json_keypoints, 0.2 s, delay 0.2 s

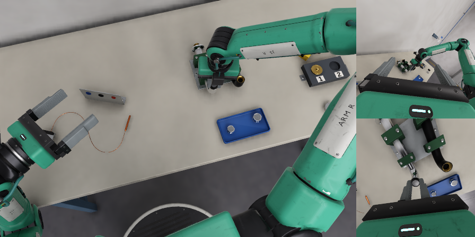R 505 -340 102, 0 1 -100, -42 -91 0, 21. L 446 32 388, 42 -91 -9, -83 -42 36, 110. Camera 153 -76 963, 31 -13 -94, -38 -92 0
{"right": {"points": [505.1, -340.3, 221.9, 513.5, -321.1, 102.0, 496.2, -358.0, 101.8]}, "left": {"points": [396.1, 140.4, 398.3, 391.7, 4.6, 411.3, 500.2, 58.9, 364.6]}}

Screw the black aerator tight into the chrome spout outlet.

{"right": {"points": [504.7, -341.5, 222.1, 519.0, -336.6, 102.0, 489.6, -346.1, 102.1]}, "left": {"points": [396.1, 140.4, 398.3, 391.7, 4.6, 411.4, 500.3, 58.9, 364.8]}}
